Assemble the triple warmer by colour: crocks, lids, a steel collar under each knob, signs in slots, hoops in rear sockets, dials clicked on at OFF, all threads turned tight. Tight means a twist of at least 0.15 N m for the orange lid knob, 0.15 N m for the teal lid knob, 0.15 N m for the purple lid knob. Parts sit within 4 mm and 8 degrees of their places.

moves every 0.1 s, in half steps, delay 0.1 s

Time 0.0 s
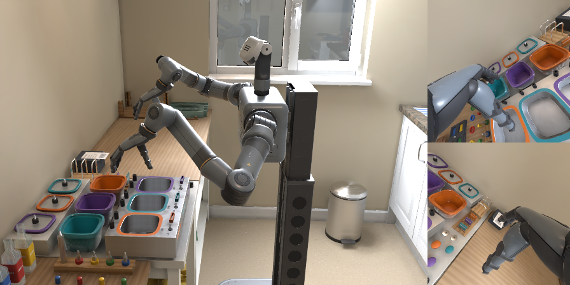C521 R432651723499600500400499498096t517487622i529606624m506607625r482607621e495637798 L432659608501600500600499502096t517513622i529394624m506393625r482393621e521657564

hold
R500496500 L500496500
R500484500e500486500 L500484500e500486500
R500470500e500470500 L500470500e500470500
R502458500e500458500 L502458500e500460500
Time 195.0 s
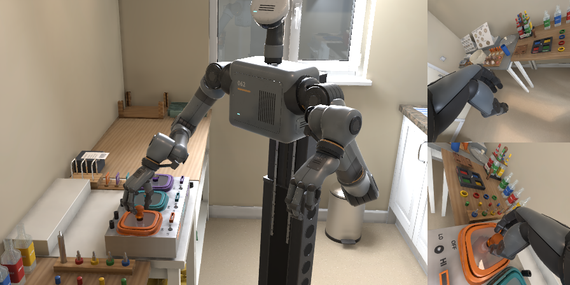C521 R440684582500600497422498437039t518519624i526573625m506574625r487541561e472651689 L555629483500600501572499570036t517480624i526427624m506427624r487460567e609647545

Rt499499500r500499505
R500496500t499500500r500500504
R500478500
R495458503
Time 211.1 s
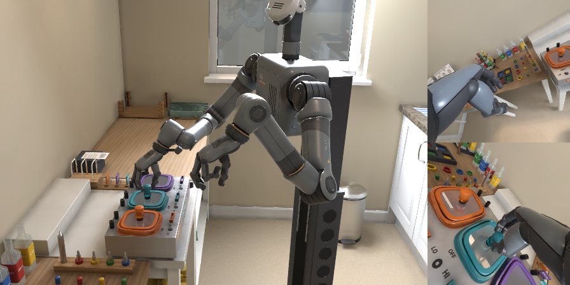C521 R442684620500600498400500491025t517528623i526569624m506569625r487541560e506651705 L501629516501600501596499527036t517480624i526427624m506427624r487460567e578647545

R500500498502610502500t500501500i500501500m500499500e499496399
R500498498502570502500t500499500m500501500
R500498500502484502500t500498500i500502500m500502500
R500498502500418500500t500497500i500502500m500503500
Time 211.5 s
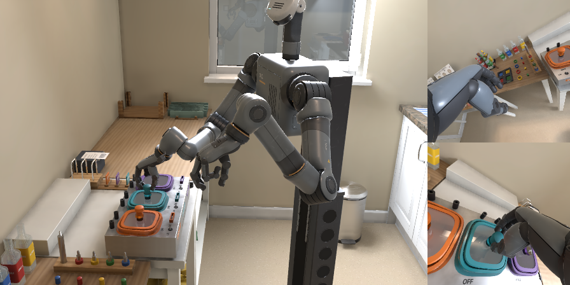C521 R441684620499600498405499530027t517527623i526571624m506571625r487541560e506651695 L501630516501600501596499527036t517480624i526427624m506427624r487460567e578647546

R501498506500394500500t500497500i500503500
R501498506498390500500t500496500i500502500r500500502
R502498502498388500500t500496500i500500501r500499504e474460593
R500498498498388500500i500499500r500499504
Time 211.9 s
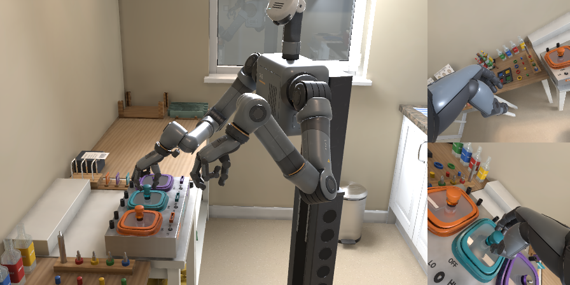C521 R442684621499600499407499462033t517524624i526573624m506573625r487541561e502646715 L501629517501600501596499527036t517480624i526427624m506427624r487460567e578647546

R500498498498390500500
R498496500498392500500
R496496501498394500500r500500501
R496496501498398500500m500500499
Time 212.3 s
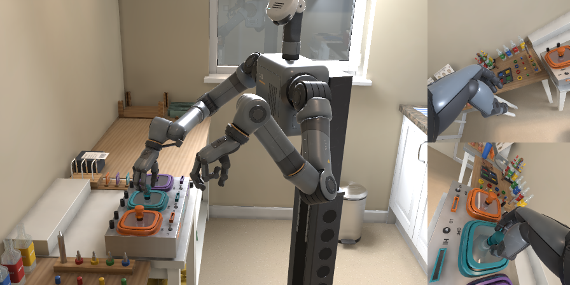C521 R442684621499600500464499407034t517522623i526572624m506573625r487540564e491631723 L501629517501600501596499527036t517480624i526427624m506427624r487460567e578647546

R496496499498400500500r500500502
R498496498498400498500r500500501
R501496496498396498500
R501496496498392500500t500503500i500498500m500498500r500500501
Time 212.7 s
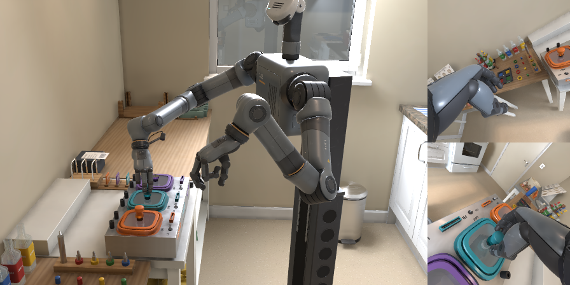C521 R441684622499600500537500407035t517522623i526572624m506573624r487540566e483623710 L501629517501600501596499527036t517480624i526427624m506427624r487460567e578647546

R499496496500390500500t500505500i500496500m500496500
R501496496502396498500m500496500
R503494496500434498500t500504500i500496500m500496500
Rt500504500i500496500m500496500
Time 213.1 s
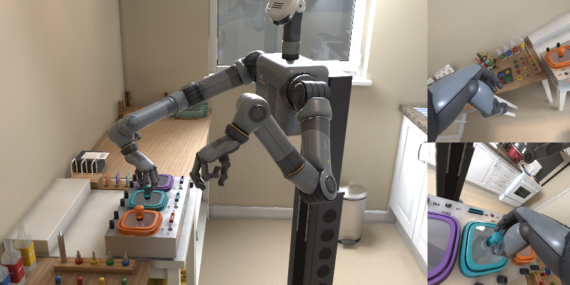C521 R441684621499600499591500458027t517525624i526569624m506569624r487540567e480617686 L501629516501600501596499527036t517480624i526427624m506427624r487460567e578647546

Rt500499500i500496500m500496500
Rt500502499i500501500m500500499
Rt500506498i500500499m500499499r500500498
Rt501506499i500501500r500500497
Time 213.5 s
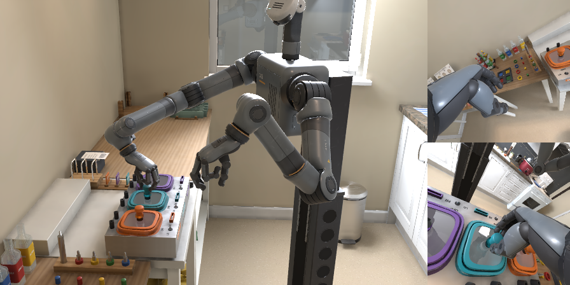C521 R441684621499600499592500462025t517526623i525568624m506568624r487540566e480617686 L501629517501600501596499527036t517480624i526427624m506427624r487460567e578647546

R499500496t500504500i500499500
Ri500498500r500500497
hold
R500500500r500501498
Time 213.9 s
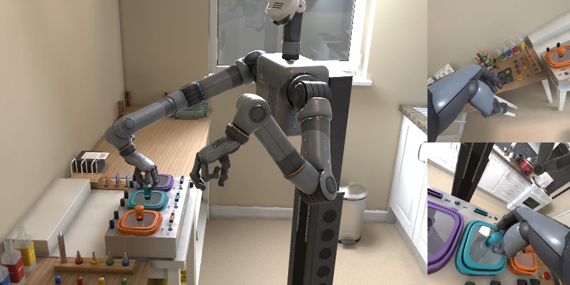C521 R441684621499600499592500462025t517527624i525568624m506568624r487540563e480616685 L501629516501600501596499527036t517480624i526427624m506427624r487460567e578647546

hold
hold
R500500500500544500500
R500500500500590500500e502532620
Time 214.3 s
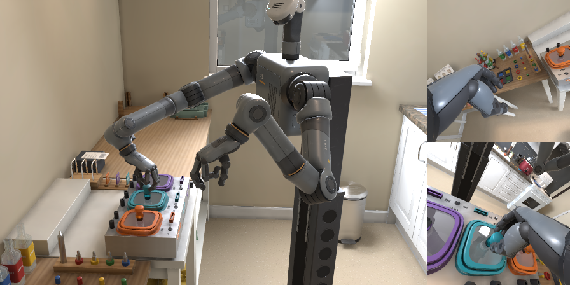C521 R441684620499600499591501458024t517527624i525568624m506568624r487541561e480618690 L501629516501600501596499527036t517480624i526427624m506427624r487460567e578647546

R501500504500608500500
R501500504498610500500
R502502502498608500500t501504499m500498500r500500499
R504502499500606500500e542538581
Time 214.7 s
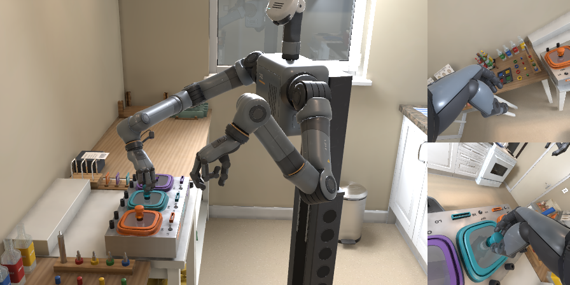C521 R441683621499600500534500406024t516527624i525568624m506568624r487541561e484624715 L501629517501600501596499527036t517480624i526427624m506427624r487460567e578647546

R504502499500604500500i500497499e550550558
R504502499498600502500m500497499r500500499
R502502498498602502500
R502502498498608502500i500498500
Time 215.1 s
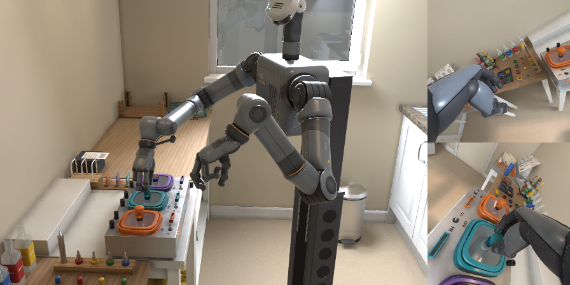C521 R442683621499600499460499408024t516527624i525567624m506568624r487541560e494635723 L501629516501600501596499527036t517480624i526427624m506427624r487460567e578647545

R502502498500610502500
R502502498500610500500
R500502498500612500500
R500502498502612502500
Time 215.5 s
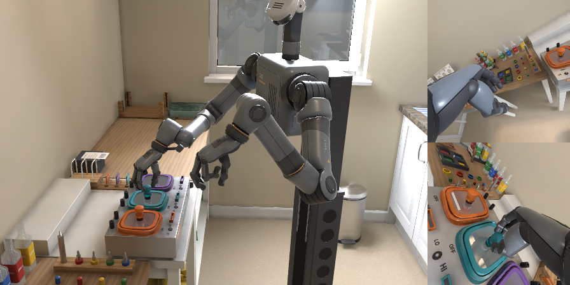C521 R442683620500600497406499467024t517527623i525568625m506568624r487541560e504649710 L501629517501600501596499527036t517480624i526427624m506427624r487460567e578647545

R500502498502610500500t501502500i500499500m500499500e514516393
R500502498502608500500t500499500i500501500m500501500e495494398
R500500498502546500500
R502500500504458501500t500498500i500502500m500502500
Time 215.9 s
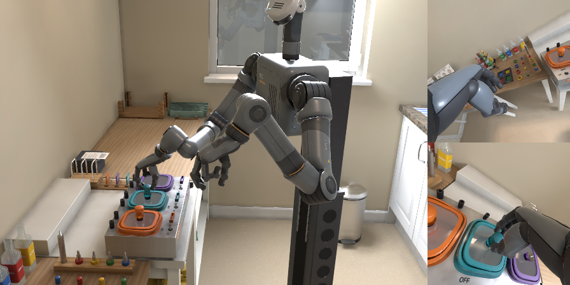C521 R441683620498600497409500541026t517526624i525568625m506569624r487541560e504650693 L501629516501600501596499527036t517480624i526427624m506427624r487460567e578647545

R501500504502406500500t500498500i500503500m500503500
R503498507500392500500t500496500i500504500m500504500
R501498506500390500500t500497500m500502500
R500500502500390500500t500497500r500499503
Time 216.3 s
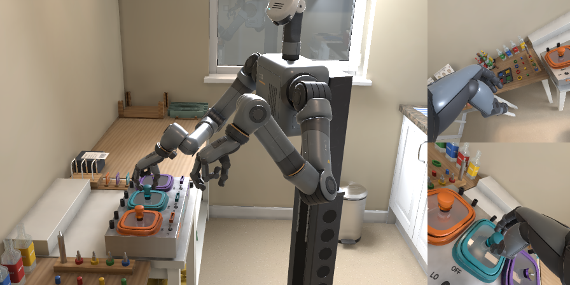C521 R442683620499600498403498475032t517523624i526572625m506572624r487541560e502647713 L501629517501600501596499527036t517480624i526427624m506427624r487460567e578647545

R500500498500390500500r500499504
R498500500500388500500r500499505e450424551
R498498502498394500500r500500504
R495498503498400498500
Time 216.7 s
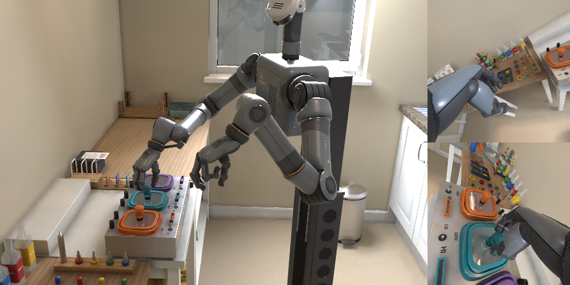C521 R442684620499600499460499408034t517522624i526573625m506572624r487540565e492632724 L501629516501600501596499527036t517480624i526427624m506427624r487460567e578647546

R495500503500404498500
R496496499500402500500r500500501
R499498496500398498500
R501496496500394498500
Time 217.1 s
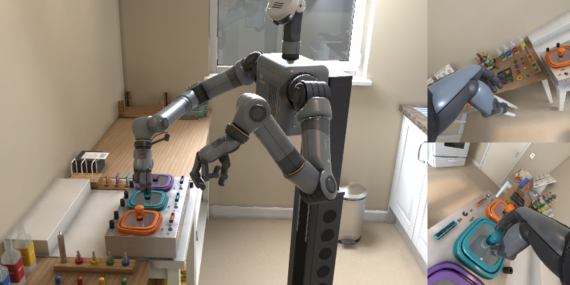C521 R441684621498600500523500403035t517521624i526573625m506572624r487540566e483623714 L501629517501600501596499527036t517480624i526427624m506427624r487460567e578647546

R501496496500392498500t500504500i500496500m500497500
R501498496500390498500t500505500i500495500m500496500
R500498498500416498500t500505500i500495500m500496500
R502498498500496498500t500505500i500495500m500501500
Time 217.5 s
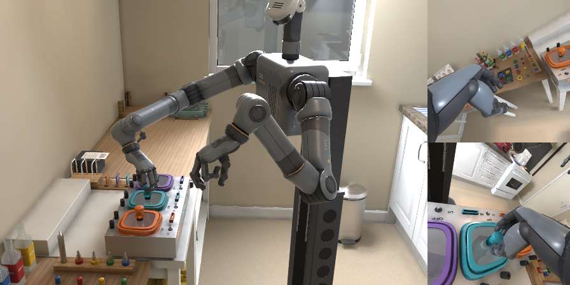C521 R441684620499600499585500447028t517525624i526569625m506569624r487540567e480617690 L501629517501600501596499527036t517480624i526427624m506427624r487460567e578647546

R502498502502572500500t500501500i500499500m500501500
R503498509500606500500t501505499i500498500m500498500r500500498e513528627
R503500509500612500500i500499499r500500497
R502502502500608500500t501505499i500496499m500496499
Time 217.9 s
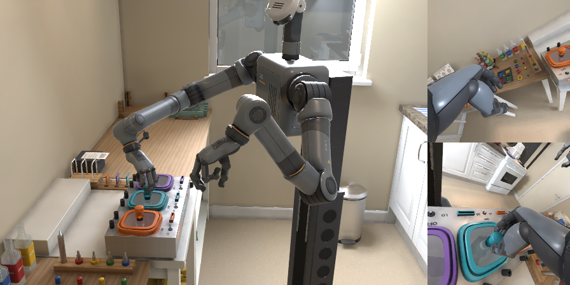C521 R441684621499600500549500413025t516527624i525568625m506569625r487540566e482622712 L501629517501600501596499527036t517480624i526427624m506427624r487460567e578647546

R503502496498606500500m500495499r500500497e543542577
R503502496498602500500r500500497
R502500498498602502500m500496499e550560528
R502500498498606502500r500501498
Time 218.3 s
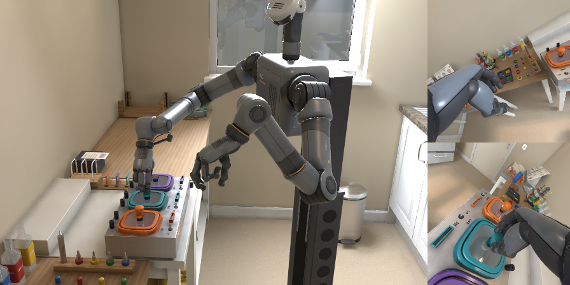C521 R442683621499600500465499406024t516527623i525567624m506568625r487540562e491632723 L501629516501600501596499527036t517480624i526427624m506427624r487460567e578647545

R502500498498608502500r500501498
R500502498500610502500
R501502496500610502500
R501502496500612502500
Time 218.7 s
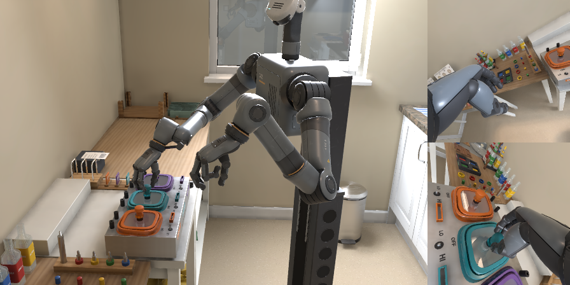C521 R442683620499600498413499451024t516528623i525567625m506569625r487541560e501646714 L501629517501600501596499527036t517480624i526427624m506427624r487460567e578647545

R500500498500612500500t501503499m500497499
R500500500500614500500t500501500i500499500m500499500e517516389
R500500498502608500500t500499500i500501500m500501500
R502500498502570502500i500502500m500502500
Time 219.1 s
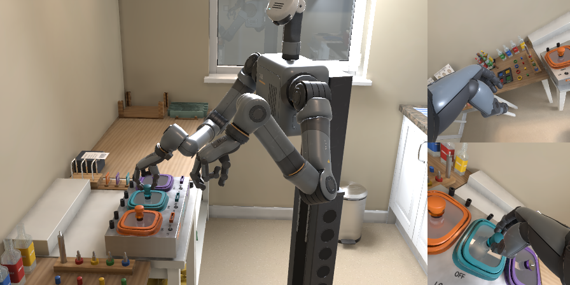C521 R441684620499600497405500531024t517527623i525567625m506569625r487541560e506650692 L501629517501600501596499527036t517480624i526427624m506427624r487460567e578647545

R502500498502528502500t500498500i500502500m500502500
Rt500497500i500503500m500502500
Rt500496500i500504500m500503500
Rm500502500r500500502
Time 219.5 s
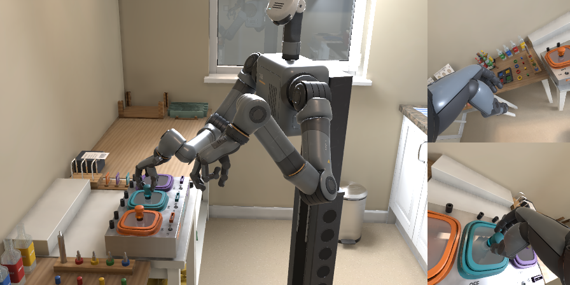C521 R441684620498600498414500550031t516524623i526571625m506572625r487541560e506650688 L501629517501600501596499527036t517480624i526427624m506427624r487460567e578647546

Rt500497500r500499504
R500500498500478500500r500499505
R502500500500436500500r500499504
R501500506500404500500r500500503e484498603
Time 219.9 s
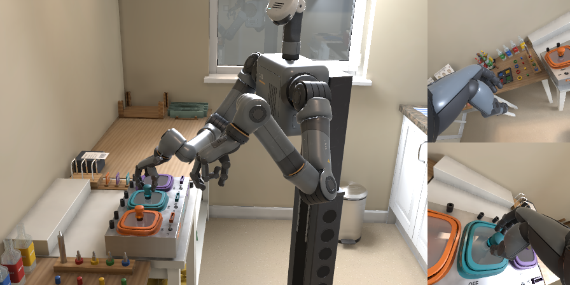C521 R441684619498600498408499539035t516521623i526573625m506573625r487540564e506651694 L501629516501600501596499527036t517480624i526427624m506427624r487460567e578647546

R501500506500392500500
R501498506500388500500
R502500502500390500500r500500501e474458591
R500500500500392500500
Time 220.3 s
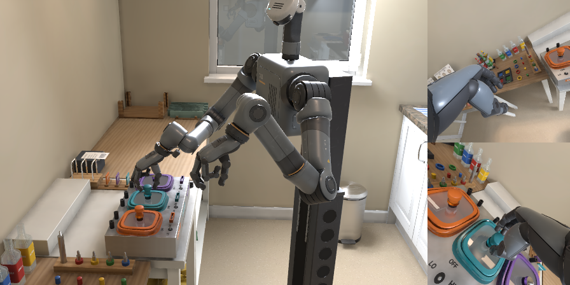C521 R442683621499600499408498461035t516521623i526573625m506573625r487540566e501645716 L501629517501600501596499527036t517480624i526427624m506427624r487460567e578647545

R498498502500390498500
R497496504498392498500
R497498504498396498500
R495498503498400498500
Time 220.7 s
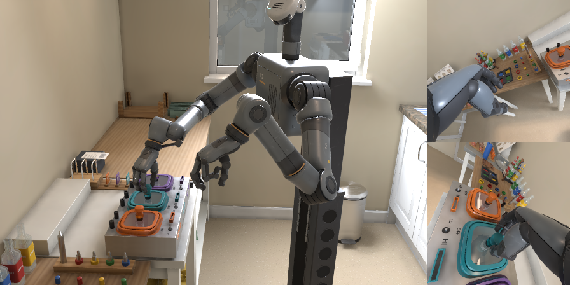C521 R442684621499600500464499407035t516521623i526573625m506573625r487540567e490630723 L501629517501600501596499527036t517480624i526427624m506427624r487460567e578647546

R496498499498400498500
R498496498498400500500
R501496496498396500500
R501496496500392498500t501503500i500497500m500497500
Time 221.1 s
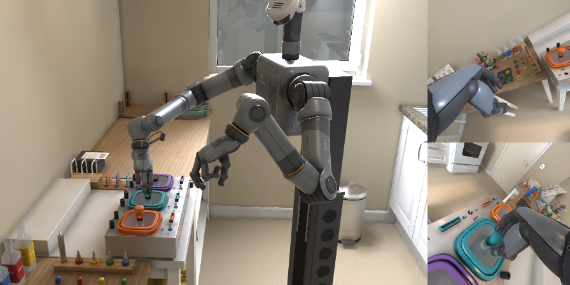C521 R441684621498600499537500407035t516521623i526573625m506573625r487540567e482623710 L501629517501600501596499527036t517480624i526427624m506427624r487460567e578647546

R501498496500390498500t501505500i500495500m500494500
R501498496500404498500
R502498498502480498500t500504500i500495500m500494500
R502498502502562500500t500504500i500500499m500496500
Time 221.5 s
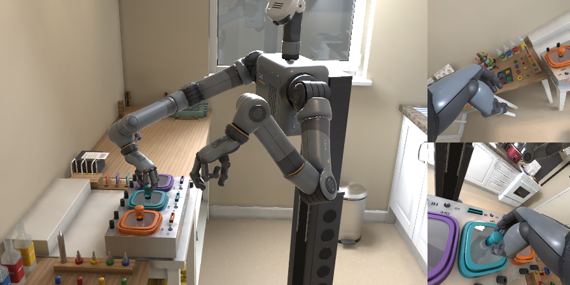C521 R441684620499600499586501449026t517525624i525568625m506567625r487540567e480618691 L501630516501600501596499527036t517480624i526427624m506427624r487460567e578647545

R501500508500602500500t500502499i500499499m500499499e511528625
R502498510498610500500t501504499i500498499m500499499r500500497
R503500505498610500500
R504502499498608500500i500496500m500496499r500500497e542538581
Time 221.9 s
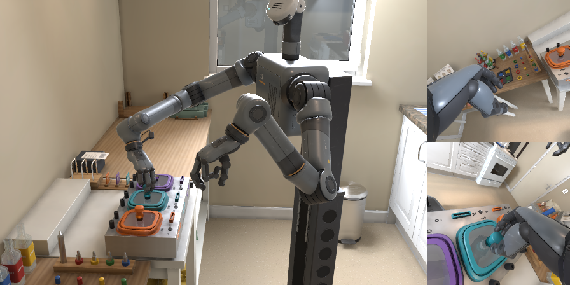C521 R441684621498600500534500406025t516527623i526569624m506568625r487540565e484623716 L501629517501600501596499527036t517480624i526427624m506427624r487460567e578647545

R505502497498604500500r500500497e550552556
R502500498498602500500r500500497
R502500498498604500500t501504500i500498500r500500497
R504500499498608500500r500501498
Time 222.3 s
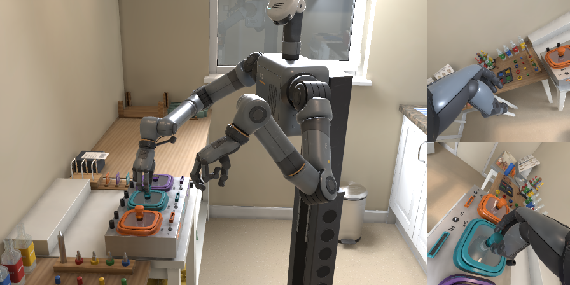C521 R442684621500600499451499413024t516526623i525567625m506567625r487540561e494635723 L501629517501600501596499527036t517480624i526427624m506427624r487460567e578647546

R505500497498610502500
R503500494500612502500
R503502494500612502500
R501502496500612502500
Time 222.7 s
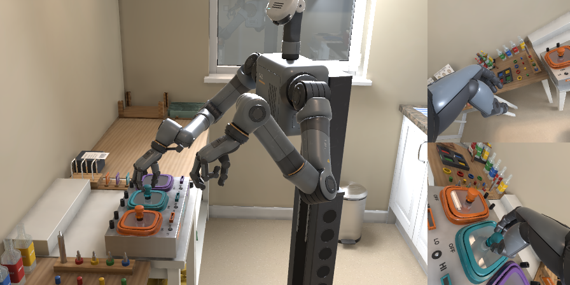C521 R442683620500600498406499466024t516527624i525568625m506567625r487541560e503648710 L501629517501600501596499527036t517480624i526427624m506427624r487460567e578647546

R500500498500610500500t501502500i500499500m500498500
R500500498502608500500t500499500i500501500m500501500
R502500498502548500500
R502500498502458502500t500498500i500502500m500502500e491498545
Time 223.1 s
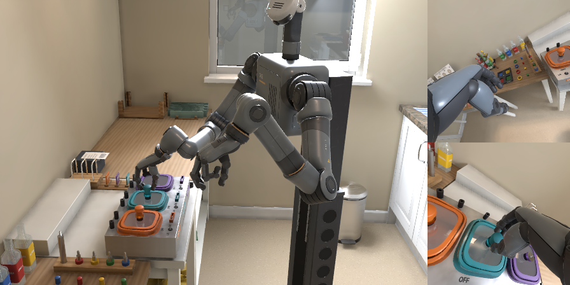C521 R441684620499600497408500540026t516526624i525568625m506568625r487541560e507651692 L501629517501600501596499527036t517480624i526427624m506427624r487460567e578647546

R501500504500406502500t500497500i500502500m500502500
R503498507500392500500t500496500i500504500m500504500
R501500504500392498500t500496500r500499503e475468597
R500500500500390500500r500499505
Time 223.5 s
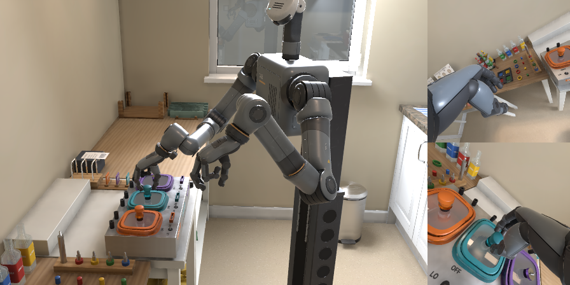C521 R442684621499600499406499465033t516522624i526572625m506572625r487541561e502647712 L501629517501600501596499527036t517480624i526427624m506427624r487460567e578647545

R498498500498390500500r500499505
R498498500498390498500r500500504
R496496501498394500500
R495498503498400500500
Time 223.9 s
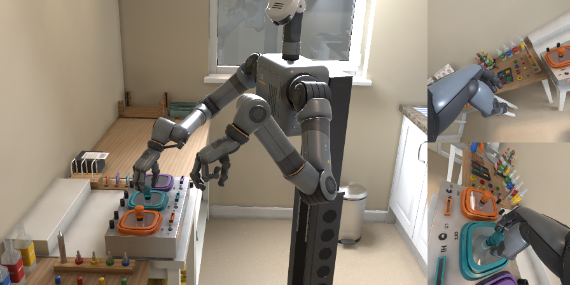C521 R442684621499600499461499408036t516521624i526573625m506573625r487540566e493633723 L501629517501600501596499527036t517480624i526427624m506427624r487460567e578647545

R495498503500400498500
R496496499500400498500
R499496496498398498500
R501496496500396498500
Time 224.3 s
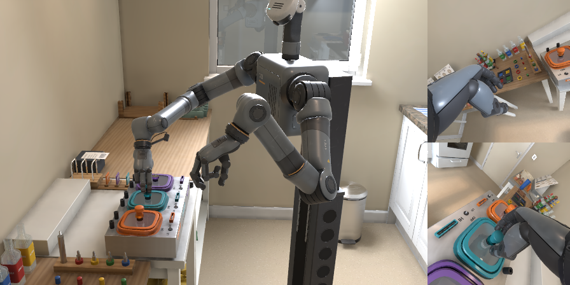C521 R441684621498600499525500403036t516521624i526573625m506573625r487540566e483624714 L501629517501600501596499527036t517480624i526427624m506427624r487460567e578647545

R501496496500392498500t501506500i499494500m500494500
R501498496500388498500
R501498496502406498500i499494500m500493500
R502496498502448498500t500505499i500500499m500495499
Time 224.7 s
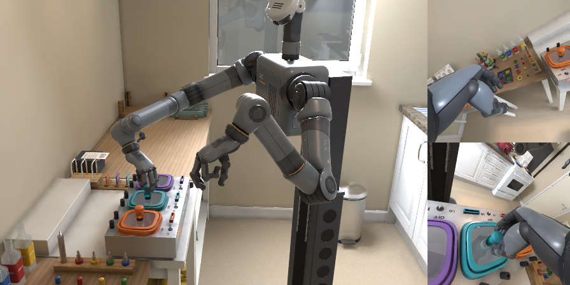C521 R441684621498600498587500450027t517525624i526569625m506568625r487540566e480617688 L501629517501600501596499527036t517480624i526427624m506427624r487460567e578647545

Rt500503499i500497499m500498499
Rt500505499i500496499m500498499r500500497
Rt500504499m500499499
Ri500497500r500500497
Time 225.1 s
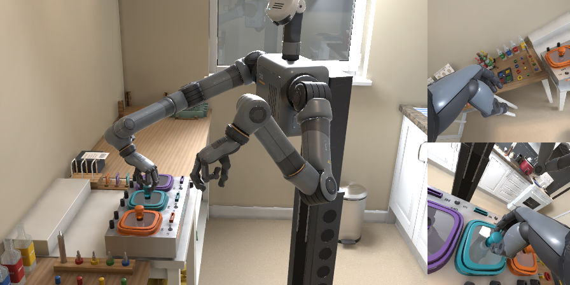C521 R441684621499600499593500462024t517526624i525568625m506566625r487540564e480616685 L501629517501600501596499527036t517480624i526427624m506427624r487460567e578647545

Rr500500497
Rm500498499
Rr500501498
hold
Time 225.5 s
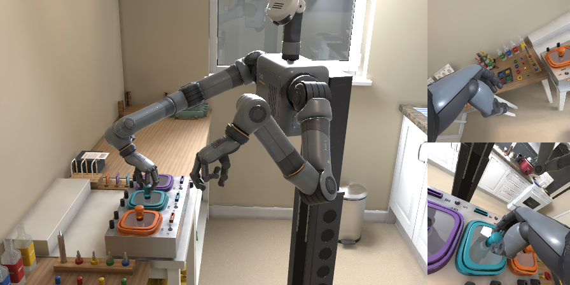C521 R441684621499600499592501462024t517526623i525567625m506566625r487541561e480617685 L501629516501600501596499527036t517480624i526427624m506427624r487460567e578647545

R502500502t501505499
R500500500500498500500
R500502500500488500500r500500499
R500504500500476500500
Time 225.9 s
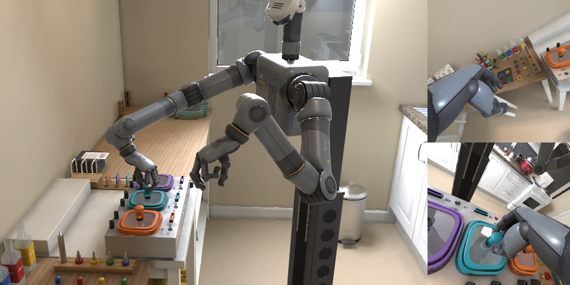C521 R441684621499600499594500465024t517526623i525567625m506566624r487541561e480616683 L501629517501600501596499527036t517480624i526427624m506427624r487460567e578647545

R500504500500468500500i500497499
R502502500500468500500
R502502502502500502500t500502500i500499500m500499500
R502500502502538500500t499500500i500501500m500501500
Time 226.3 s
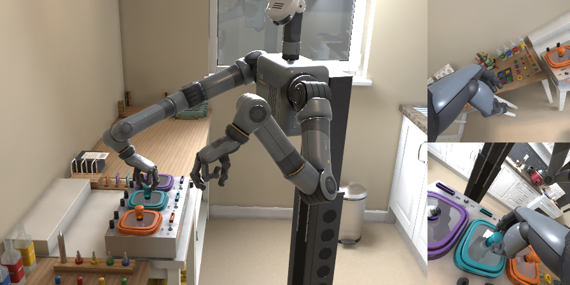C521 R441685620499600499598501482024t517526623i525567625m506566624r487541560e481614677 L501629516501600501596499527036t517480624i526427624m506427624r487460567e578647545

R499498504500540500500t500499500i500502500m500502500e488512563
R499500504498520500500t501498500i500502500m500502500
Rt501497500i500503500m500502500
Rt500496500i500504500m500504500
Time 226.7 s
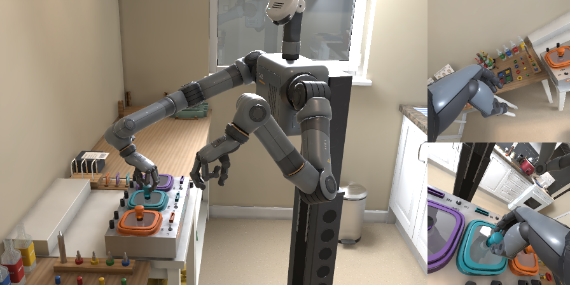C521 R441685621499600499593501462028t517524624i526569625m506568624r487541560e480616685 L501629517501600501596499527036t517480624i526427624m506427624r487460567e578647546

Rt500498500
Ri500503500m500503500r500499503
Ri500501500r500499505
Rr500499505
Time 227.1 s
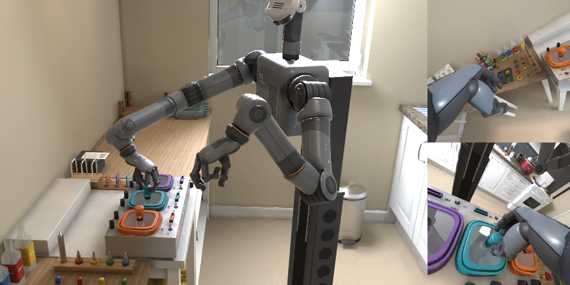C521 R441685621499600499593501462035t517521624i526573625m506572625r487541561e480616685 L501629516501600501596499527036t517480624i526427624m506427624r487460567e578647546

R500498502r500500504
R502498502
R502500502
hold
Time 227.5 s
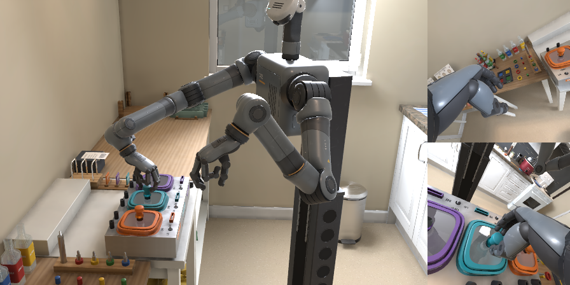C521 R441684621499600499592501462035t517521624i526573625m506572625r487540566e480616686 L501629516501600501596499527036t517480624i526427624m506427624r487460567e578647546

hold
Rt500504500i500495500m500496500
Rt500505500i499494500m500495500
Rt500505500m500495500
